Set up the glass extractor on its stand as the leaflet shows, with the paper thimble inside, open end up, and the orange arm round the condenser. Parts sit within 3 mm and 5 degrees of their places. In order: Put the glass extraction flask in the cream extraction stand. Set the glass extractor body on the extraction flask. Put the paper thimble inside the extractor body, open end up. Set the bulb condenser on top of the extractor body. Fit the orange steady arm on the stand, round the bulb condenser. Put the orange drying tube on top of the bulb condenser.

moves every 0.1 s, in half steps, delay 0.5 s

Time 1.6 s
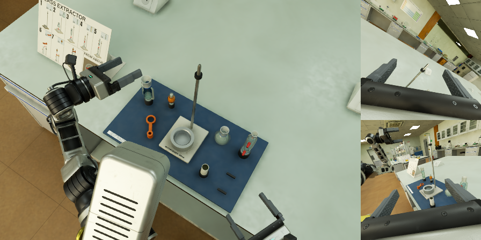C562 R556722300449507586586497551110e561761199 L473673388579507561558458430110e408734378

hold
B499500505
B497500518
L497500500 B495500535
B493500550
R497500503 B492499560
L497500500 B491499566
B490499567
B491500562
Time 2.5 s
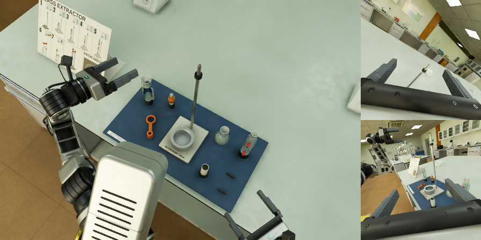C562 R554722303446507584584497554110e562761201 L468673387577507564560458432110e405734376

B492500552
B495500539
L503500500 B497500522
R503500500 L504500502
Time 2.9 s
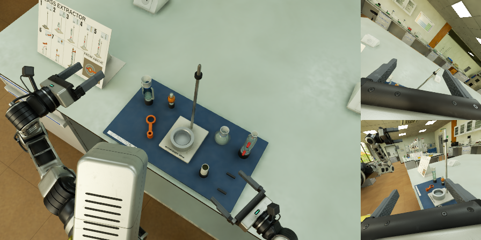C562 R542722317432507573573497568110e568761217 L441673383564507577571458444110e384734362

R504500499 L504500502
hold
hold
hold
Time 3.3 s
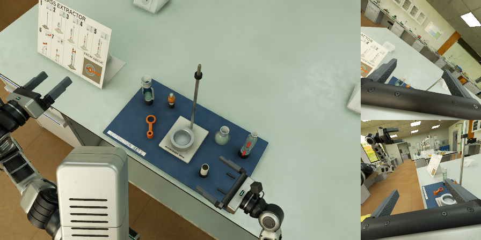C562 R530722325422507562562497578110e571761232 L421673377552507585579458455110e366734346

hold
L500496503500500497500
L498490507502498493500
L497484511503496489500
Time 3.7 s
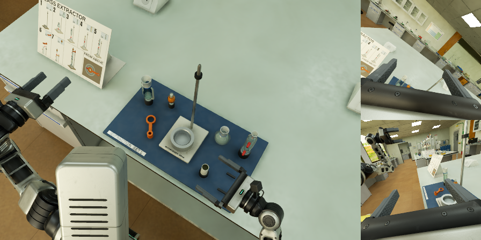C562 R531722325422507562562497578110e571761233 L421673377552507585579458455110e365734345

L495478515503494483500
L495472521505494479500
L492464524507492475500
L489458526510492472500
L486454529512492469500
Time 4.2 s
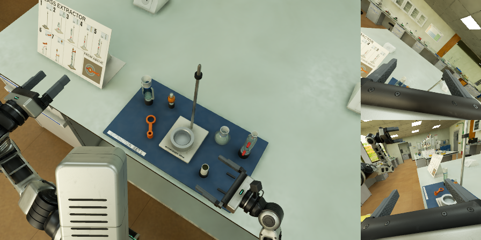C562 R531722325422507562562497578110e571761233 L421671378551504586578456456110e365734345

L483450532514490465500
L482446530517490462500
L481442526520492463500
L479440525524494464500
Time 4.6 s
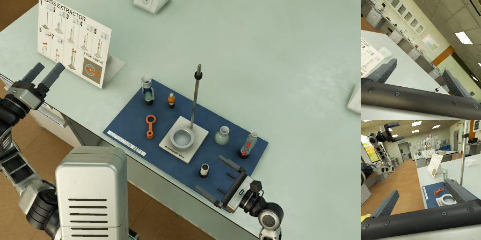C562 R531722325422507562562497578110e571761233 L419663383546490588571444457110e365734345

L479440519527494464500
L484442515531496466500
L490444507535500470500e514508509
L500448500538502476500e507506505
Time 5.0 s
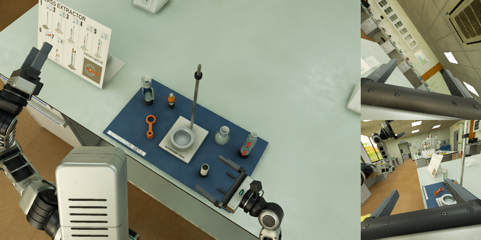C562 R531722325422507562562497578110e571761233 L416653389536471589559433455110e366734346

L510452493539504483500e510504507
L523460487540508490500e514506509
L538470482541512497500e512510508
L555482479541514506500e512506508
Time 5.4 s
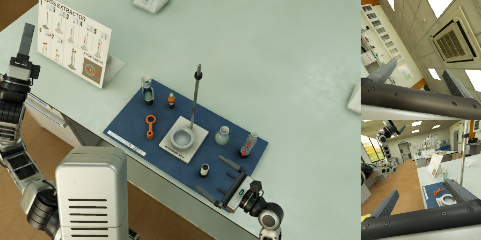C562 R531722325422507562562497578110e571761233 L412640393523446581543431442110e368735348

L573494479536516516500e515504510
L589510478533518524500e515504510
L601530483527520532500e512504508
L612550489522520542500e512504508
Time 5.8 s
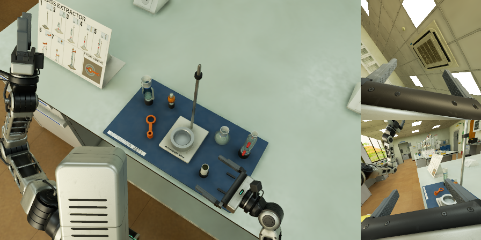C562 R531722325422507562562497578110e571761233 L416630391520420557532450419110e371736350

L619568496517518547500
L623588506509516554500e512502508
L620606515502514558500e512500508
L612624527495510562500e510500507
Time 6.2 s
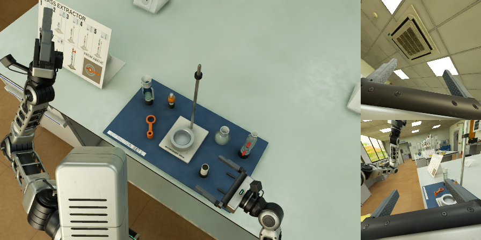C562 R531722325422507562562497578110e571761233 L435632387540415533526477406110e374737352

L599636534488506563500e510500507
L585646541483500564500e508500506
L566652548479494563500e507498505
L549654553478490561500e508498506
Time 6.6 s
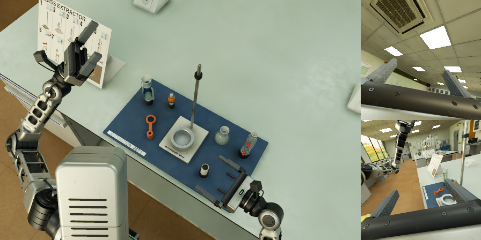C562 R531722325422507562562497578110e571761233 L461650388574435520520493402110e377738354

L530650554477484557500e507500505
L513644556477478554500e511500506
L498634554478476550500e511500506
L485622552480474546500e508498506
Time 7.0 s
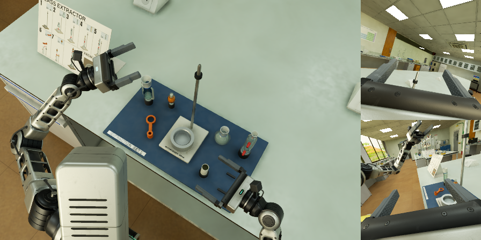C562 R531722325422507562562497578110e571761233 L479677395593472523521491403110e379739355

L474608549483470543500e508498506
L467594544486470538500
L463582540487472533500
L463568534490472528500
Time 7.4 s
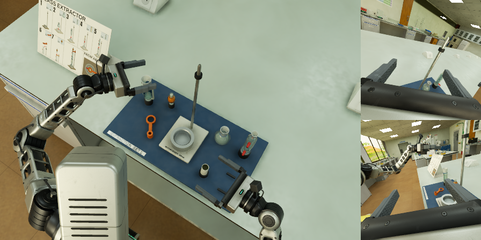C562 R531722325422507562562497578110e571761233 L484709407592517536539486409110e381739356

L465554530492474524500
L468544524494478520500
L472534520495482515500
L478524515497486511500
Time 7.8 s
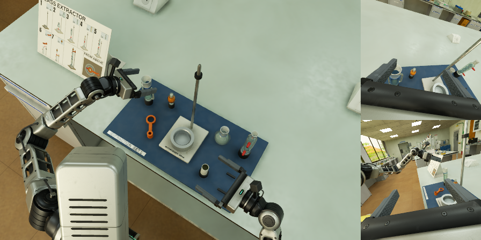C562 R531722325422507562562497578110e571761233 L478732418573547550561490421110e383739357

L484516509498490507500
L491508505
L497504500500498503500
hold
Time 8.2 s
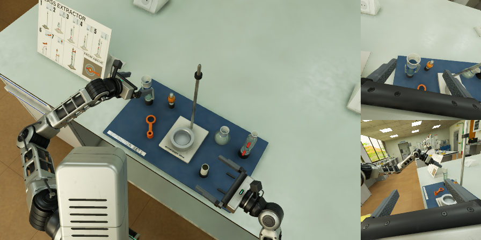C562 R531722325422507562562497578110e571761233 L471743424554561558575497434110e384738358

hold
hold
hold
R503500503501502499500
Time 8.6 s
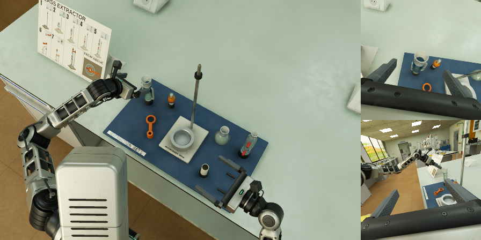C562 R531722325422507562562497578110e571761233 L468746425547564560579500439110e384738358

R505502509503504497500
R507504513505506493500
R509504519505510490500
R513504523508512488500
R519506526510514485500
R523506531512516483500
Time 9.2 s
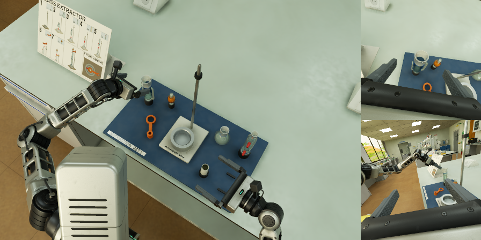C562 R531722325422507563563497578110e571761233 L468746425547565561579500439110e384738358

R524504535515520481500
R530502538516522477500
R534498540518522472500
R537496540521524470500
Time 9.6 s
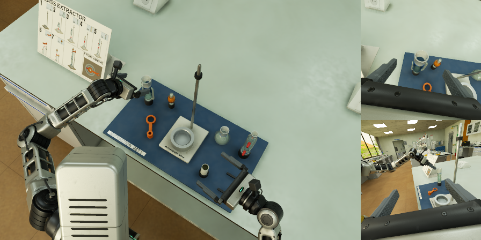C562 R533723330428510569568487572110e572760234 L468746425547565561579500439110e384738358

R538492541524526467500
R542486540525526463500
R544480538527526459500e505490509
R543474534530528456500e507488507
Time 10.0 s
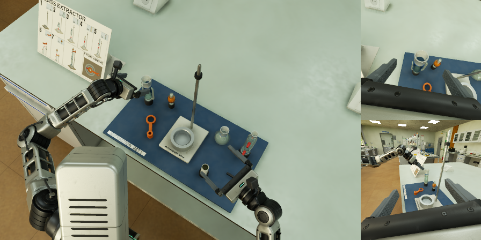C562 R538724337439511578574471561110e572760235 L468746425547565560579500439110e384738358

R541468530530528453500e505490509
R539460527532526449500e505492514
R533452524536526445500e505492514
R525448518538526441500e504492513
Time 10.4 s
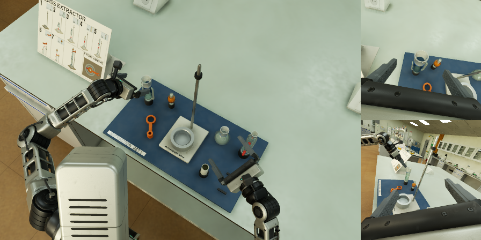C562 R546722346457509590572444540110e573759238 L468746425547565560579500439110e384738358

R517440512538524438500e505492514
R505436506538524435500e504490516
R493436501539522431500e504490516
R477434496541520427500e504490516
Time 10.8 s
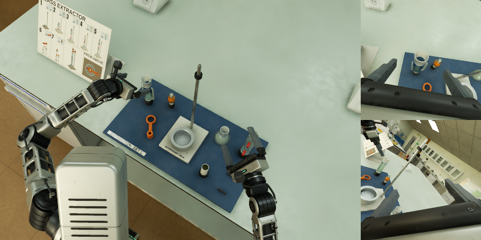C562 R555715353477498597552415510110e574757240 L468746425547565561579500439110e384738358

R466440493541520427500e505490517
R452444487541518424500
R440454485540516419500
R430464483540514417500
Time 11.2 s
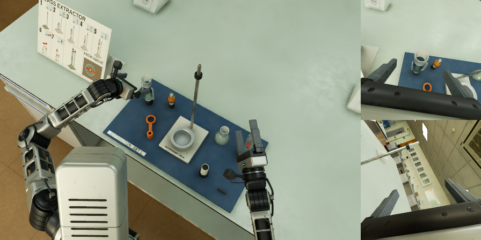C562 R558700356490474596500404474110e575754244 L468746425547565560579500439110e384738358

R420478484540512417500
R414496484539512415500e505484514
R411512484537510414500e504486513
R411528487534508414500e504484513
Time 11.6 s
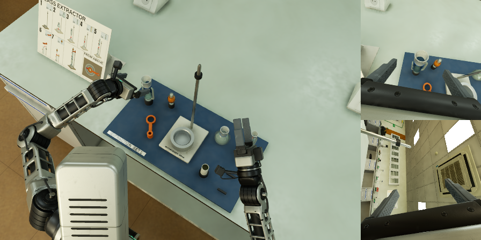C562 R551689354484454587452426452110e576752247 L468746425547565560579500439110e384738358

R415544491533506412500e505484514
R422560496532506411500e505484514
R435572500529506411500e505482514
R447582505527504412500e504482513
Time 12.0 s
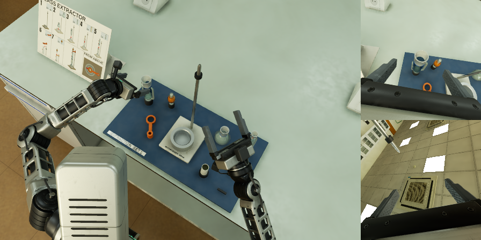C562 R535684350460447574418486445110e577749250 L468746425547565561579500439110e384738358

R461590508525504415500e504482513
R477592513523504416500e504480513
R492594515520504416500e504482510
R508592517517504419500e502482511
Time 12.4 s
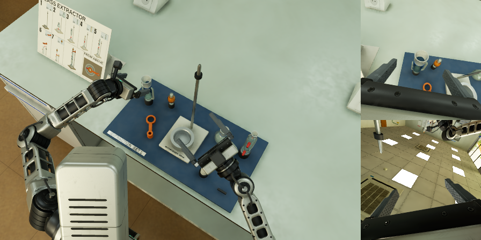C562 R516693348433464565428553455110e578746253 L468746425547565560579500439110e384738358

R522586521514504421500e502484511
R535580523513504423500e502484511
R544572522511504427500e502482511
R554562520510506431500e503484509
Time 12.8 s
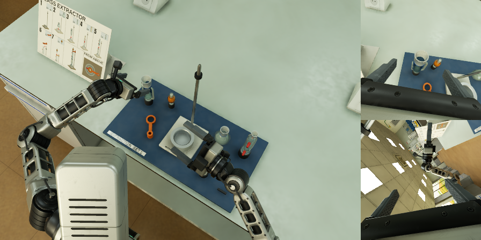C562 R507712350422499563476593472110e579743256 L468746425547565560579500439110e384738358

R560550521508506432500e503486509
R563542518507508437500e503486506
R564532517506508442500e501486507
R566522515505508446500e501488507
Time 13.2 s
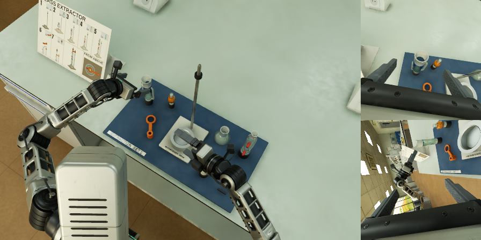C562 R511731354435535567534593485110e579739258 L468746425547565560579500439110e384738358

R563516512503508451500e500488508
R559508511503508453500e501490504
R555504509502508458500e501492504
R549500506501508463500
